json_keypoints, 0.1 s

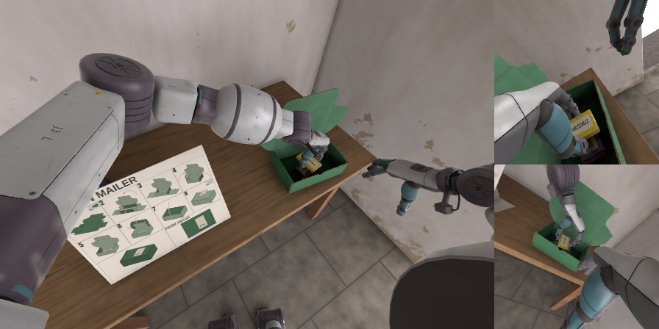R 361 -484 155, 0 0 -100, 97 25 0, 119, tips 21 -14 152, 30 130 153, 6 130 154. L 565 -327 84, -1 0 -100, -49 87 0, 47, tips 21 -21 153, 30 -88 154, 6 -89 154. Base. Camera 119 -10 743, 57 -8 -82, -14 -99 0
{"right": {"points": [360.7, -483.8, 275.3, 293.6, -501.4, 155.3, 428.2, -466.7, 155.4], "thumb": [21.2, -13.7, 151.8], "index": [29.9, 129.9, 153.5], "middle": [5.5, 130.3, 154.1]}, "left": {"points": [565.5, -327.2, 204.0, 548.3, -297.7, 84.1, 581.1, -356.3, 83.8], "thumb": [21.5, -21.3, 153.2], "index": [29.8, -88.3, 154.5], "middle": [5.8, -89.3, 154.3]}, "base": [0.0, 0.0, 0.000]}

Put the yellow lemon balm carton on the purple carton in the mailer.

{"right": {"points": [360.6, -483.6, 275.6, 293.5, -501.2, 155.5, 428.1, -466.6, 155.7], "thumb": [21.1, -14.0, 152.2], "index": [29.8, 129.4, 154.0], "middle": [6.0, 131.0, 154.3]}, "left": {"points": [565.3, -326.8, 189.6, 552.0, -303.9, 69.7, 577.6, -349.6, 69.5], "thumb": [21.6, -31.1, 151.7], "index": [29.7, -81.7, 153.4], "middle": [5.8, -85.6, 153.3]}, "base": [0.1, 0.1, 0.000]}
